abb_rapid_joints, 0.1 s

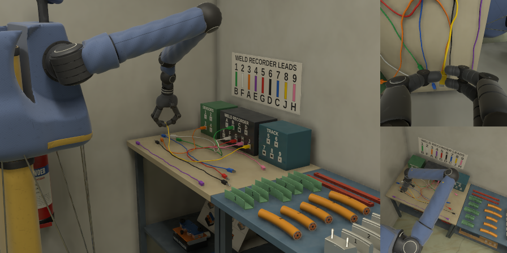R joints 108 13 -120 111 -48 4 19, 665 121 115, 4 22 -97, -97 22 1, 5, tips 0 -15 159, 15 11 160, -15 14 160. Torso joints 770. Base. Camera -503 -1916 739, 52 81 -26, 84 -55 -2
MoveAbsJ [107.9,13.1,-119.5,110.5,-48.2,4.1,19.2], vmax, fine, tool0;
g_MoveTo 5.1;
Set_thumb [0.0,-15.4,158.6];
Set_index [15.2,10.9,159.6];
Set_middle [-15.2,13.6,160.2];
Set_torso [770.2];
Set_base [0.0,0.0,0.0];

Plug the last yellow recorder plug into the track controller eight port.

MoveAbsJ [109.6,19.3,-120.4,113.0,-49.5,4.0,24.7], vmax, fine, tool0;
g_MoveTo 0.0;
Set_thumb [0.0,0.6,148.3];
Set_index [15.2,-1.4,152.2];
Set_middle [-15.2,-1.7,151.9];
